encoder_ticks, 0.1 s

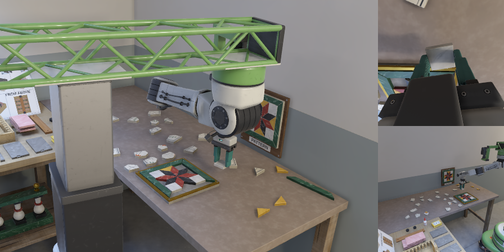R joints -105 84 113 88 -84 -67 -8, 569 415 74, 1 0 -100, 39 -92 0, 48. Torso joints 499. Base. Camera -268 -901 897, 42 82 -40, 90 -44 5
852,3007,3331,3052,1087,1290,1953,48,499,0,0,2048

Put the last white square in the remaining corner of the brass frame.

794,3010,3335,3029,1078,1294,2075,38,500,0,0,2048
